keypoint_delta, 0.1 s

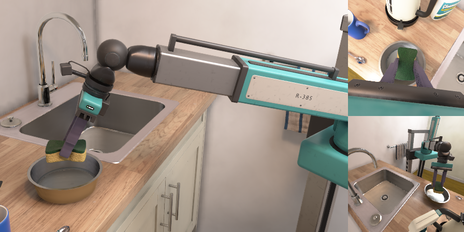R -248 501 892, -44 90 -5, -13 -1 99, 45. Camera 787, 2 41 91, 100 -5 0

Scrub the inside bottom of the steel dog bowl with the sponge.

R500500492499500501498501492
